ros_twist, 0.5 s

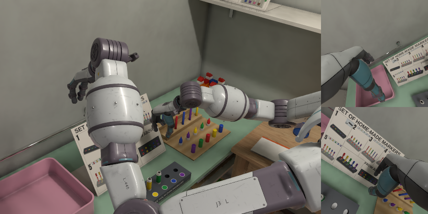R 719 -28 189, -2 -1 -100, 100 0 -2, 27, tips 21 25 153, 22 92 155, 8 54 93. L 752 316 465, 0 0 -100, -100 0 0, 119, tips 22 14 152, 30 -130 154, 6 -130 154. Base. Camera 22 889 1050, 52 -67 -54, -77 -64 6

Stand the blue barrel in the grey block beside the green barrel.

right_twist: {linear: {x: 0.136, y: -0.184, z: 0.040}, angular: {x: 0.00, y: -0.02, z: -0.28}}
right_gripper: {position: 0.027}
right_thumb: {thumb_x: 0.000, thumb_y: 0.000, thumb_z: 0.000}
right_index: {index_x: 0.000, index_y: 0.000, index_z: 0.000}
right_middle: {middle_x: 0.000, middle_y: 0.000, middle_z: 0.000}
left_twist: {linear: {x: 0.000, y: 0.000, z: 0.000}, angular: {x: 0.00, y: 0.00, z: 0.00}}
left_gripper: {position: 0.119}
left_thumb: {thumb_x: 0.000, thumb_y: 0.000, thumb_z: 0.000}
left_index: {index_x: 0.000, index_y: 0.000, index_z: 0.000}
left_middle: {middle_x: 0.000, middle_y: 0.000, middle_z: 0.000}
cmd_vel: {linear: {x: 0.000, y: 0.000}, angular: {z: 0.000}}
